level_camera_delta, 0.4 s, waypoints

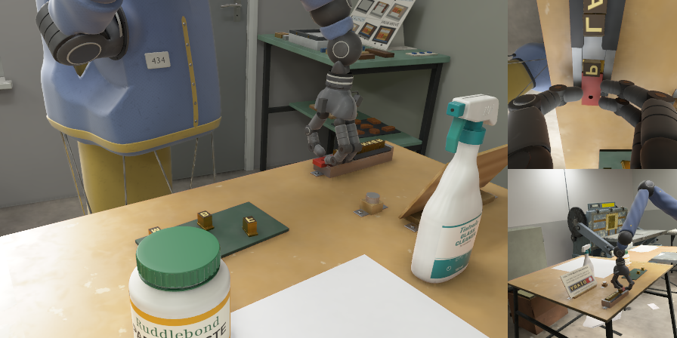R 188 420 999, -6 100 -4, 54 0 -84, 25, tips 0 -26 159, 15 21 160, -15 21 160. Base. Camera 456, 1 41 91, 100 -2 0

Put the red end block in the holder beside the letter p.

R516500511500500500485t500503498i500498499m500498499 B500500500
